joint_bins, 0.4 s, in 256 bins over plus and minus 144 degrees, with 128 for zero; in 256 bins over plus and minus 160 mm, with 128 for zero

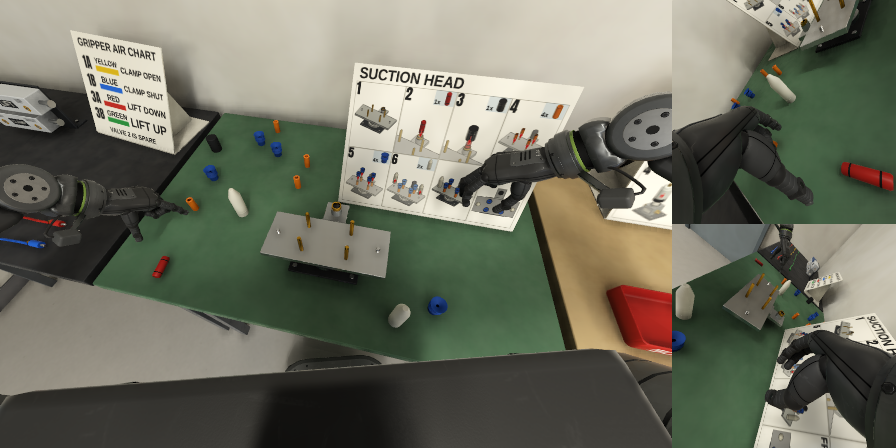R joints 114 92 -108 127 111 -62 -31, 377 -281 158, 0 0 -100, 46 89 0, 38, tips 13 14 104, 20 64 106, 5 65 105, -8 34 55, -18 33 50. L joints 60 87 -73 110 108 -47 -40, 438 348 59, 0 0 -100, -62 78 0, 60, tips 13 10 103, 13 -89 104, 5 -36 63, -8 -34 55, -18 -32 50. Torso joints 701. Base. Camera 122 -4 508, 54 -4 -84, -7 -100 0

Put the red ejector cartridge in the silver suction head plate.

128 128 128 128 128 128 128 120 128 128 128 128 128 128 128 128 128 128 128 128 128 128 128 126 131 127 130 133 130 113 103 128 113 129 128 145 129 128 128 128 128 128 128 128 128 128 128 128 128 128
